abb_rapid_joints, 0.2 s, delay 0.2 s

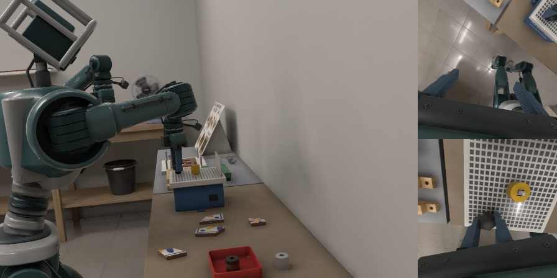R joints 97 -13 -100 65 -79 83 -102, 436 143 122, 0 0 -100, -4 -100 0, 28. L joints 115 82 -75 135 -57 114 -120, 252 308 285, 0 0 -100, 0 -100 0, 110. Torso joints 374. Base. Camera -93 -1206 422, 43 89 -14, 89 -45 -8
T_ROB_R: MoveAbsJ [97.4,-12.6,-99.8,65.0,-78.5,82.7,-101.7], vmax, fine, tool0;
T_ROB_R: g_MoveTo 28.1;
T_ROB_L: MoveAbsJ [114.6,82.1,-74.8,134.5,-57.4,114.4,-119.7], vmax, fine, tool0;
T_ROB_L: g_MoveTo 110.0;
Set_torso [373.9];
Set_base [0.0,0.0,0.0];

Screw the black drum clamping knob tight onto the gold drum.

T_ROB_R: MoveAbsJ [100.6,-12.0,-97.1,64.6,-76.6,86.1,-104.1], vmax, fine, tool0;
T_ROB_R: g_MoveTo 0.3;
